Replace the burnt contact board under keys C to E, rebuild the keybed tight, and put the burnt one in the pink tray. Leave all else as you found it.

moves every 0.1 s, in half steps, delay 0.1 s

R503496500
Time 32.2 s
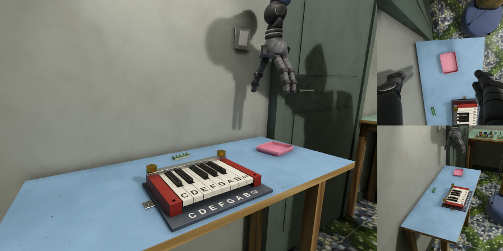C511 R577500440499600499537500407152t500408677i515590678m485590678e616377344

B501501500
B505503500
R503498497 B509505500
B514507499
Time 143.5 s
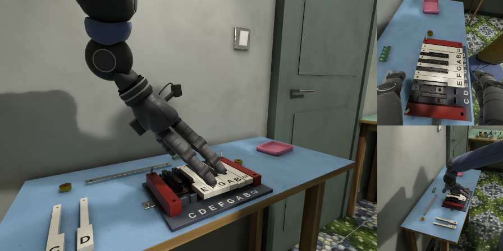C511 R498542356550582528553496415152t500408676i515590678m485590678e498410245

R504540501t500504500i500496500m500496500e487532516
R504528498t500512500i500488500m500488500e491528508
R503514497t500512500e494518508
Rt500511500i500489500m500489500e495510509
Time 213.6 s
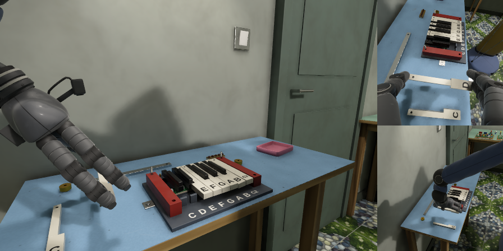C511 R462537335550582527555494417138t500417677i515571679m485584677e498410246

R599496555497502497500
R598496554497502497500m500486503
R587496548497500497500
R572498538
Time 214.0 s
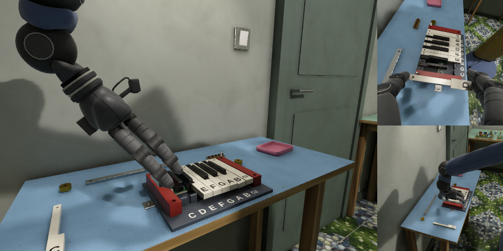C511 R483537347551582524554490417138t500417677i515571680m485584677e498413243

R553506527500500497500
R533514517500500497500
R516520508
R506520502
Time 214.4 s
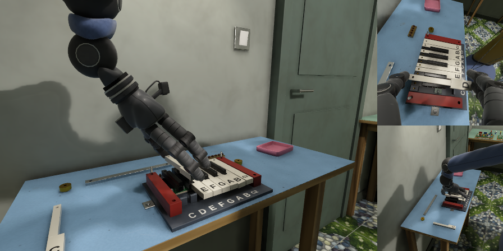C511 R493540353553582523554489417138t500417677i515571680m485584677e497417244

R501510498
R501500498
hold
hold
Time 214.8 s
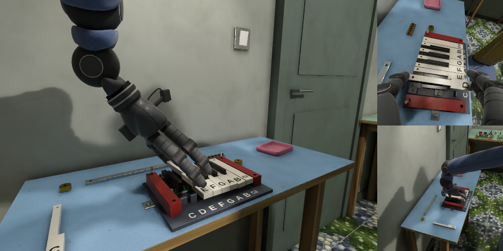C511 R493542353553582523554489417138t500417677i515571680m485584677e497418244

R503498500
R500502500
R498504499
R501506498
R503506500
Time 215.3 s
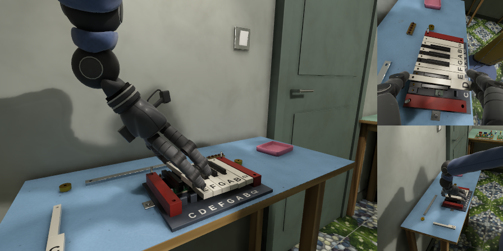C511 R493543353553582523554489417138t500417677i515571680m485584677e496419245

R503508500
R504508498
R503506497
R501506498
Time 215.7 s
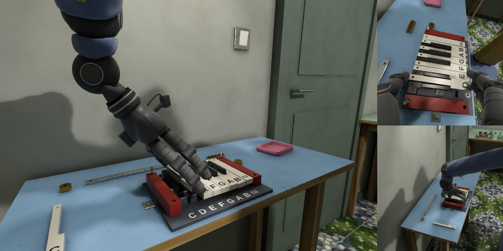C511 R493546353553582523554489417138t500417677i515571680m485584677e496421245

R503508500
R504506498
R503504497503498503500
R503502497507498504500
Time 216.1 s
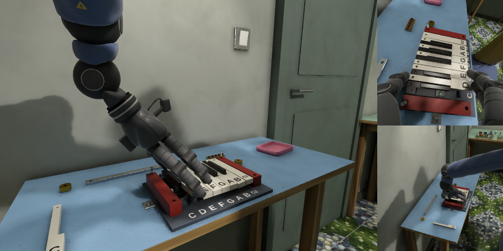C511 R493548353552582524555490417138t500417677i515571680m485584677e496423244

R504502495509498505500
R505502497506498505500
R504500498503498503500
hold
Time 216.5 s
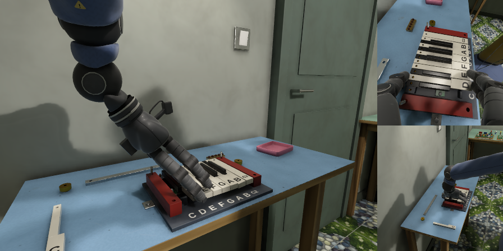C511 R493549353550582529556495417138t500417677i515571680m485584677e498425239

hold
hold
Rt500504501m500493502
R501494498t500501500m500500501
Rt500499500i500502500m500502500
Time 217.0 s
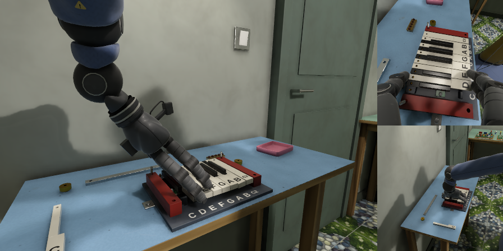C511 R493549353550582529556495417139t500417677i515571680m485585677e498425239

R503496500t500497500i500503500m500503500
Rt500496500i500505500m500503500
Rt500493500i500512500m500506500
Rt500493500i500515499m500504501
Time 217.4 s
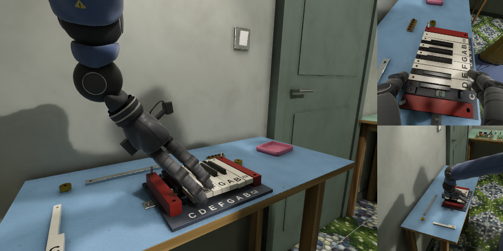C511 R493549353550582529556495417146t500413677i515575680m485588677e498425239

Rt500496500i500512499
Ri500506499m500499501
R501494498i500503499
R501486498m500499501
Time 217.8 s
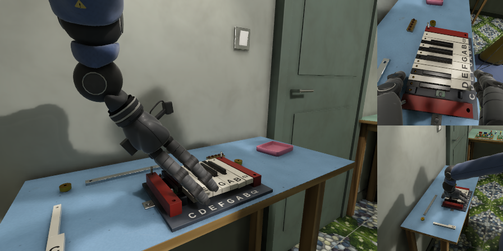C511 R493549353550582529556495417152t500408677i515589678m485592677e498425239

R504474498
R503456497
R498444496e505464504
R483454489
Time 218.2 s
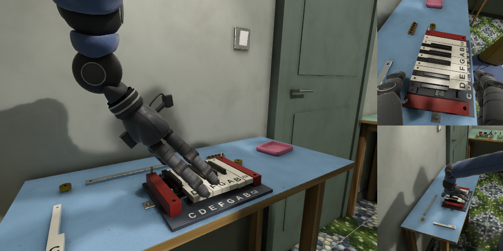C511 R493540353549582529556495417152t500408677i515591678m485591678e499419238

R465472479
R443488466
R424494457
R414496448502498501500
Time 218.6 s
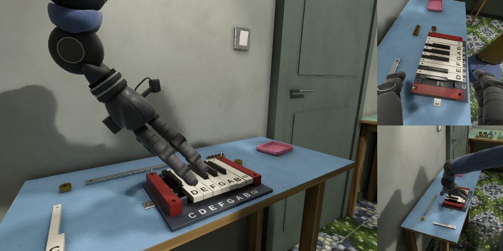C511 R480537346550582529556495417152t500408677i515591678m485591678e500414239

R406498444
R405498443500498500500
R405498446
R406498447499498502500
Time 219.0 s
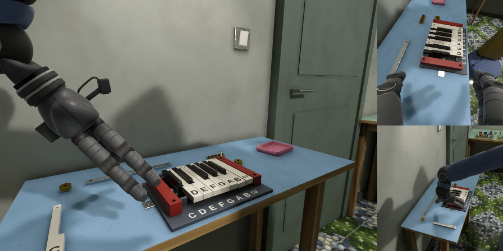C511 R461537335550581530557496418152t500408677i515591678m485591678e498412244

R412498449500498503500
R427502456
R447510467
R470530480
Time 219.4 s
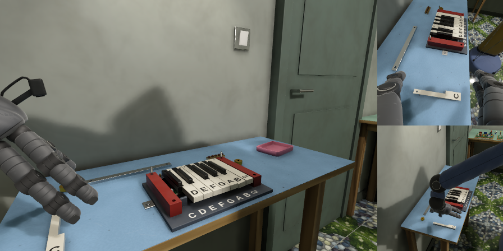C511 R442538323549581531558496419152t500408677i515591678m485591678e495411253

R486544491
R498540496
R501526498
R504512498
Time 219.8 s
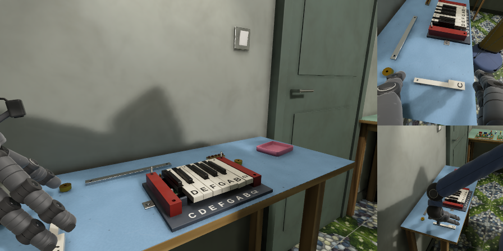C511 R439547322549582531558496419152t500408677i515591678m485591678e493417255

hold
hold
hold
R503506500
